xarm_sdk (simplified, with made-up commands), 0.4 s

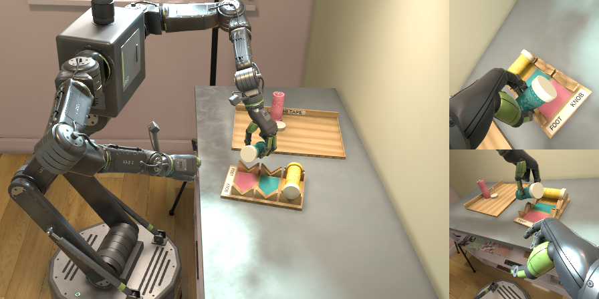R 303 -139 94, -23 68 -70, 95 32 0, 43, tips 15 7 125, 15 86 125, 6 44 74, -10 40 66, -22 39 60. L 506 -20 115, -20 -5 -98, -93 32 17, 36, tips 15 -20 124, 24 -71 126, 6 -71 125, -10 -42 56, -22 -41 51. Base. Camera 646 -1458 1081, -14 82 -56, 98 20 5
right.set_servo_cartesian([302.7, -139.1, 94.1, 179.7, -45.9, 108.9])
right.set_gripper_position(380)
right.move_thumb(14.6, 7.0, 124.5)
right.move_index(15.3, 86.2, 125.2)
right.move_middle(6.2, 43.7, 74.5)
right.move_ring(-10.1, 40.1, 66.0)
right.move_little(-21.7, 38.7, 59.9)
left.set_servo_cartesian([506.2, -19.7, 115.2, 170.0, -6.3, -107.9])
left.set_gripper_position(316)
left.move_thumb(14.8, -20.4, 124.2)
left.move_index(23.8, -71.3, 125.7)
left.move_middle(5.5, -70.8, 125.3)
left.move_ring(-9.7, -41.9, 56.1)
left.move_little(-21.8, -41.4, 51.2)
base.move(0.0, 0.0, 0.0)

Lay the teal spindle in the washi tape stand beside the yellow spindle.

right.set_servo_cartesian([302.6, -139.2, 94.3, 179.7, -45.9, 108.8])
right.move_thumb(14.6, 6.3, 124.6)
right.move_middle(6.2, 43.7, 74.7)
right.move_ring(-10.1, 39.8, 66.5)
right.move_little(-21.5, 38.7, 60.0)
left.set_servo_cartesian([534.2, -41.8, 116.9, 177.3, 5.8, -98.2])
left.set_gripper_position(187)
left.move_thumb(16.4, -37.2, 120.8)
left.move_index(22.7, -62.5, 123.8)
left.move_middle(5.9, -62.9, 122.8)
left.move_ring(-9.8, -42.1, 55.8)
left.move_little(-21.1, -40.6, 51.9)
base.move(0.0, 0.1, 0.0)
